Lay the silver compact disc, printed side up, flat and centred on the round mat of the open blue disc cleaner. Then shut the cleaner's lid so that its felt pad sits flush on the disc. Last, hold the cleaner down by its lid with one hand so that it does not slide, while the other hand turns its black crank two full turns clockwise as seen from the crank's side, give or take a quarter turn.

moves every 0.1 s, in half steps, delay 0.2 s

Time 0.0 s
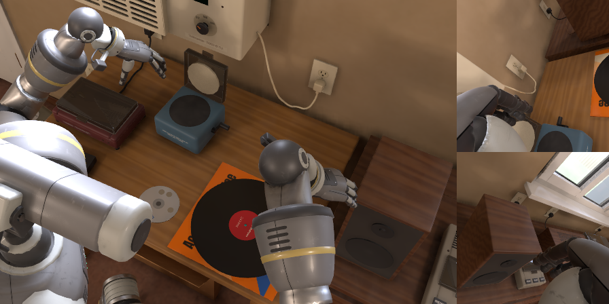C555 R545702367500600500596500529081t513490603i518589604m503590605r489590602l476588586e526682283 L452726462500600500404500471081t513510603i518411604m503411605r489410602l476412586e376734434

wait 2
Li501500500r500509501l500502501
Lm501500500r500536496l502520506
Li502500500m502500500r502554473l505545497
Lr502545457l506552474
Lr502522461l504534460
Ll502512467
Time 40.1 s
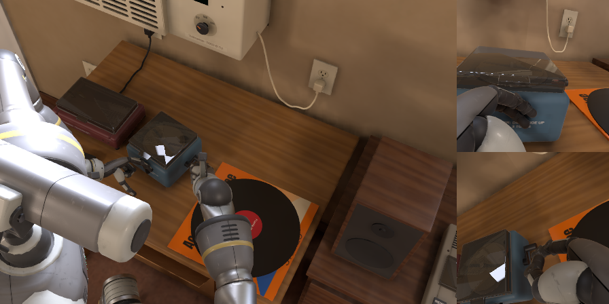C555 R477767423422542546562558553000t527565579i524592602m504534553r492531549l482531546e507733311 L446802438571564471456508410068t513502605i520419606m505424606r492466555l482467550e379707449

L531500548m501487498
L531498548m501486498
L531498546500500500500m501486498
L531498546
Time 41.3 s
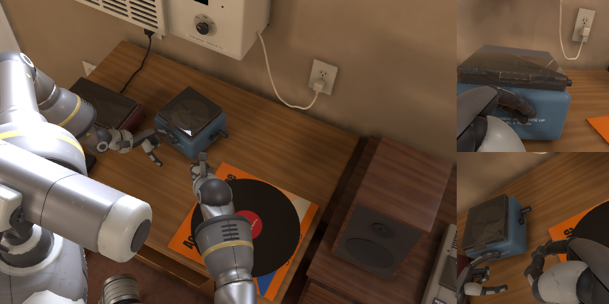C555 R477767423422542546562558553000t527565579i524592602m504534553r492531549l482531546e507733311 L462803463571565471457508410071t513502605i520419606m506418605r492466555l482467550e383711450

L500494500
L490490483m500493499
L483484470m500497499
L476474459m500506501
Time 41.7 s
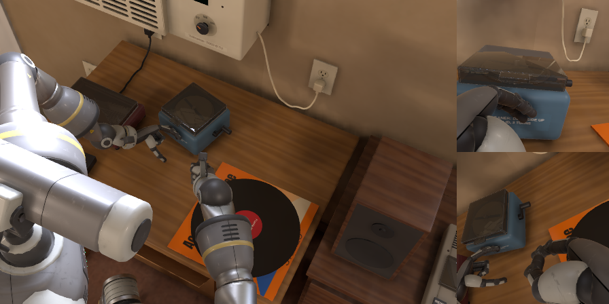C555 R478767423422542545562558553000t527565579i524592602m504534553r492531549l482531546e507733311 L462801463571565472457508410074t513502605i520419606m505411604r492466555l482467550e383709450

L471456451m500508501
L467444446m500508501
L466440444
L469446450
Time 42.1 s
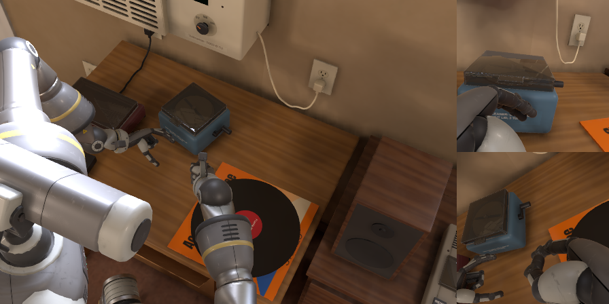C555 R478767423422542545562558553000t527565579i524592602m504534553r492531549l482531546e507733311 L457794455571565472457508410071t513502605i520419606m505416605r492466555l482467550e392695456

L476456459
L485470474
hold
L498498498
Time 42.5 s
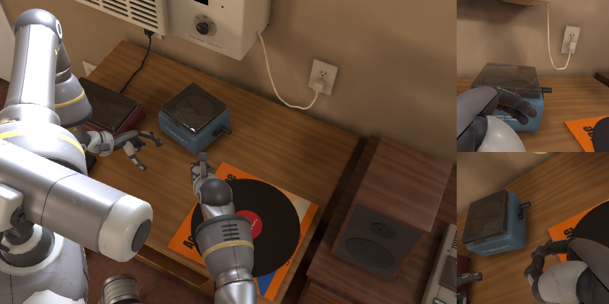C555 R478767423422542545562558553000t527565579i524592602m504534553r492531549l482531546e507733311 L451784445571565472457508410070t513502605i520419606m505419605r492466555l482467550e404685458

hold
L500500500
hold
hold
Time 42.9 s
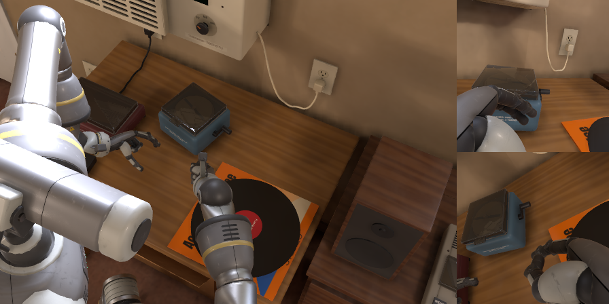C555 R478767423422542545562558553000t527565579i524592602m504534553r492531549l482531546e507733311 L451783445571565472457508410070t513502605i520419606m505419605r492466555l482467550e404685458

R498498498
hold
hold
hold
hold
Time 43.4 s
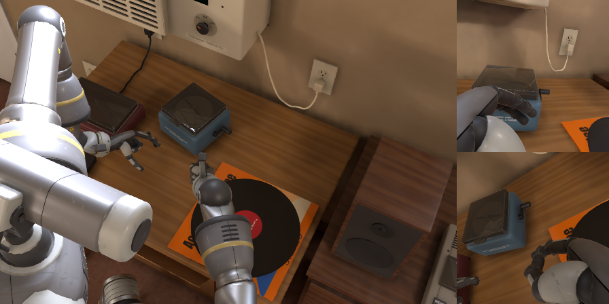C555 R477767422422542546562558553000t527565579i524592602m504534553r492531549l482531546e507733311 L451783445571565472457508410070t513502605i520419606m505419605r492466555l482467550e404685458

hold
hold
hold
hold
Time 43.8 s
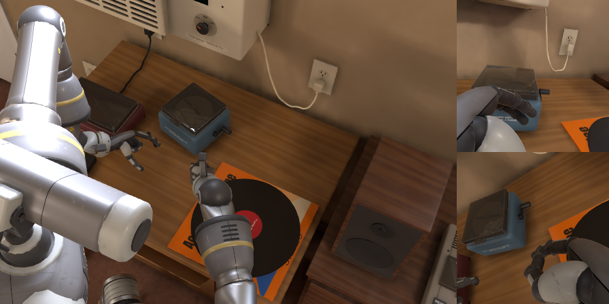C555 R477767422422542545562558553000t527565579i524592602m504534553r492531549l482531546e507733311 L451783445571565472457508410070t513502605i520419606m505419605r492466555l482467550e404685458

hold
hold
hold
hold
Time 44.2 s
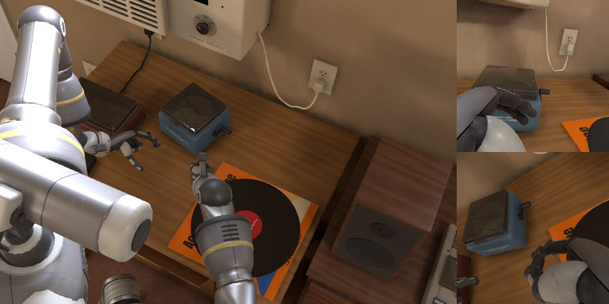C555 R477767422422542545562558553000t527565579i524592602m504534553r492531549l482531546e507733311 L451783445571565472457508410070t513502605i520419606m505419605r492466555l482467550e404685458

done
